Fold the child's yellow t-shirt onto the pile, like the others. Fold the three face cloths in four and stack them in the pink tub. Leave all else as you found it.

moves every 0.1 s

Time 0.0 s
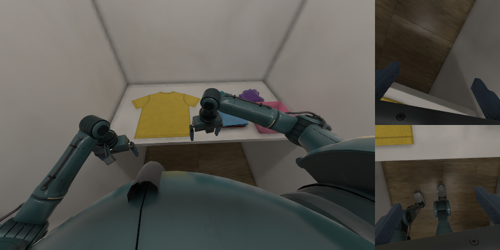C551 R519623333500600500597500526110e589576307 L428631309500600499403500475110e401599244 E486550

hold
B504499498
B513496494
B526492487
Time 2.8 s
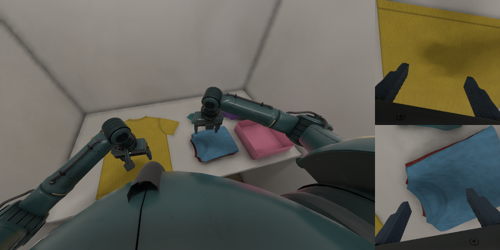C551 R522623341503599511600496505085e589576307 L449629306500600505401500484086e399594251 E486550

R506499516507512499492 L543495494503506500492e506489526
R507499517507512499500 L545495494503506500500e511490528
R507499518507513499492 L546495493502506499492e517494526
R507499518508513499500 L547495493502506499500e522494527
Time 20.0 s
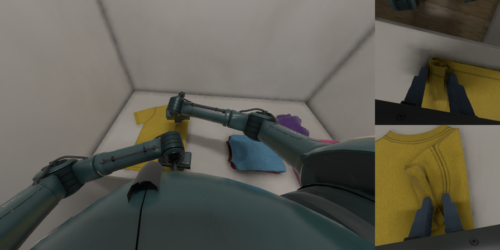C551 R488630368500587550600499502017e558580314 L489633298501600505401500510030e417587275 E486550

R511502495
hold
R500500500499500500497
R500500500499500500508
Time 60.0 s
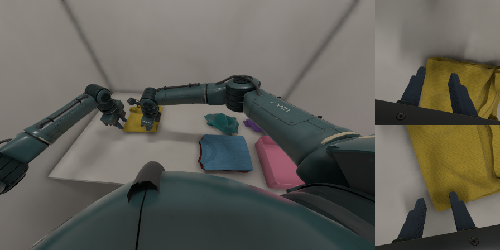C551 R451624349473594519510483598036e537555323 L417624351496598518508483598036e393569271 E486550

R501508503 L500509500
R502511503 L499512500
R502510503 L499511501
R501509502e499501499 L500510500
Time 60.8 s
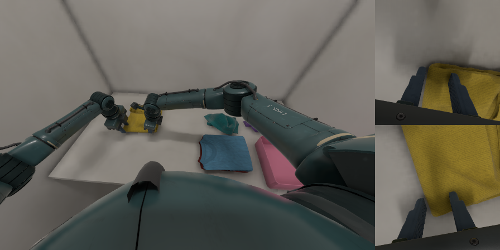C551 R451632351473594519510483598036e536558322 L416632352496598518508483598036e395572271 E486550

R500508500 L500507500
R500507501 L500507500
R500507500 L500507500
L500505500
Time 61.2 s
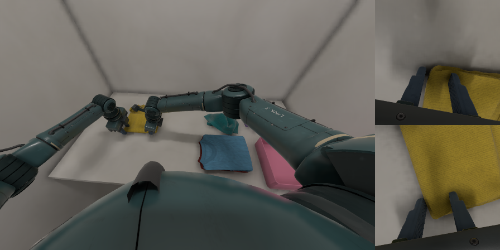C551 R451635351472594519510483598036e535560321 L416635352496598518508483598036e395574271 E486550

hold
hold
hold
R500501501500500500495 L500501501500500500496
hold
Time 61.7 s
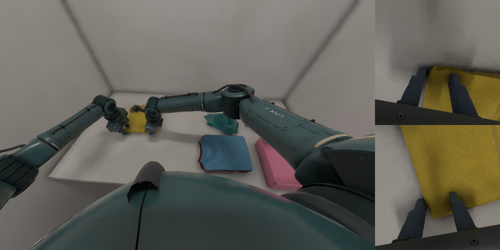C551 R451635351472594519510483598034e535560321 L416636352496598518508482598033e396574271 E486550

R500501502500500500493 L500500502500500500494
R500501502 L500500503
R500501503500500500495 L500501503499500500496
R501501503 L500501503
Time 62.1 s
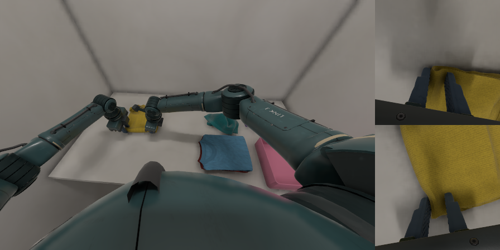C551 R451635352472594520510482598023e535560321 L416635353496598518508482598023e396574272 E486550

R501502503499500500495 L500501503500500500495
R500502503 L500501503
R500502503500500500495 L500502503500500500495
R501502503 L500502503
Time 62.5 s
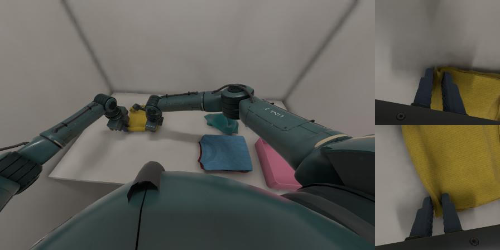C551 R451635353472594519510483598014e535560321 L416635354496598518508482598014e397573273 E486550

R501502503 L500502503
hold
hold
R501503501500500500493 L500502500500499500493
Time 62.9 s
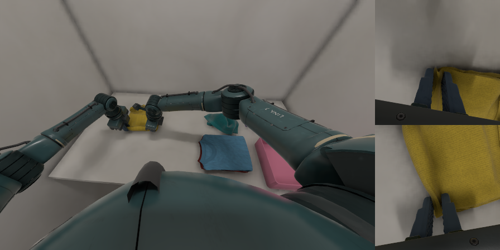C551 R451635353472594519510483598014e535560321 L416635355496598518508482598014e398573273 E486550

R501502502500500500493 L500502501500499500493
hold
hold
hold
R501503501
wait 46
R501503502 L500503501
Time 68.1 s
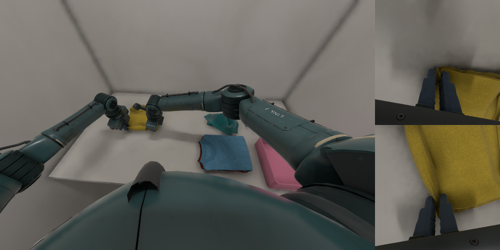C551 R451634354471594520510483598008e535560321 L417635355496598518507482598008e398573273 E486550

hold
hold
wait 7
R501502501 L500502500
R501499502 L500499501
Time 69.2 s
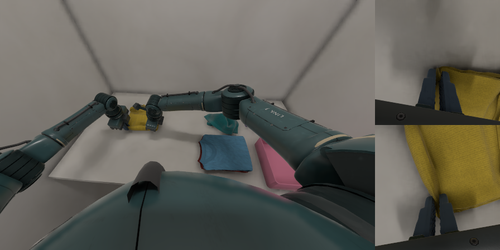C551 R451634354472594520510483598008e535560321 L417635355496598518507482598008e398573274 E486550

R501495502500500499500 L499495502
R501492502 L499491502
R501490501 L500489502501500500500
R500489501501500500500 L500489502
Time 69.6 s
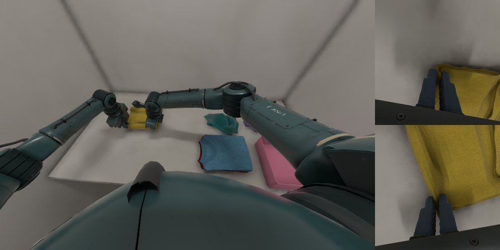C551 R452631354472594520510482598007e536559322 L417631356496598519507482598008e397572274 E486550

R500489501 L499489501
R500489500 L500489501501500500500
R500488500 L500488501
R500487500501500500500 L500487501501500500500
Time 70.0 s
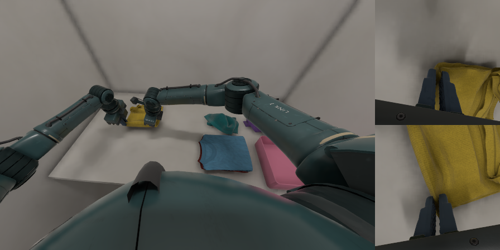C551 R452626354472594521510481598007e537556323 L416626356496598520507481598008e396570274 E486550

R500487500e502489503 L500487500501500500500
R500487500502501500500 L500487500501500500500e494492499
R500487500 L499487500501500500500
R500486499501500500500 L499485500502500500500
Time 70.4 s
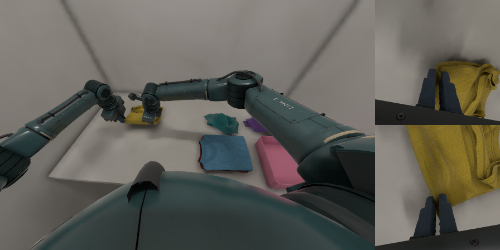C551 R452620354472593523511479597007e538552324 L416620356496598521508479597008e394567274 E486550

R500485499501500500500 L500486499
R500484499 L500485499501500500500
R500485499501500499500 L500485499501500500500
R500485499502500499500 L500484499502500500500
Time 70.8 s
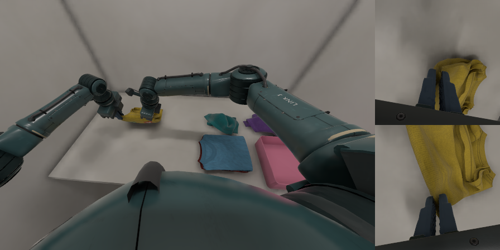C551 R452613354473593525511477597007e539549325 L416614356496597523507477597008e392565273 E486550

R500483498502500500500 L499483499
R501483497 L499483499501500500500
R500483498501500500500 L500483499502500500500
R499483498502500500500 L500483498
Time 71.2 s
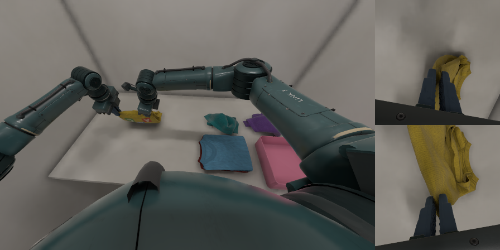C551 R452606353473592527511475596007e540545325 L416607355496597526508475596008e391563272 E486550

R500482497 L499482498501500499500
R500481497501501500500 L500481498501500499500
R500481497501501500500 L500481498502500500500
R500481497502500500500e500486501 L499481498
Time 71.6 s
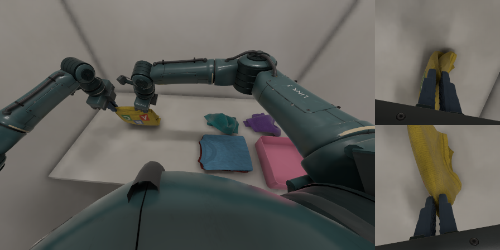C551 R452598352473592529512473596007e541541326 L416599354497596528507472596008e389561272 E486550

R500480497 L499481497501500500500
R500480496501500499500 L500480496501500500500
R500481496501500499500 L500481497
R499488498501500500500 L499488498501500500500
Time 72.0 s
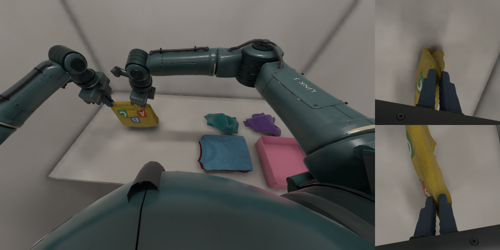C551 R452590350473591531511471595007e541536326 L416590353497596529507471595008e387558271 E486550

R500495500
L500500500
R500500500
hold
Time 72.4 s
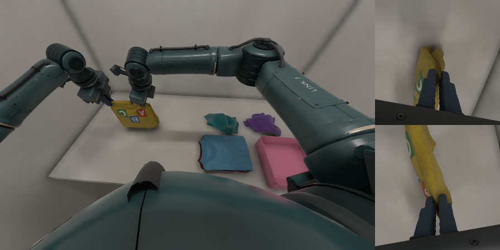C551 R452589350473591531511471595007e541535326 L416590353497595530507471595008e387557271 E486550

hold
hold
hold
hold
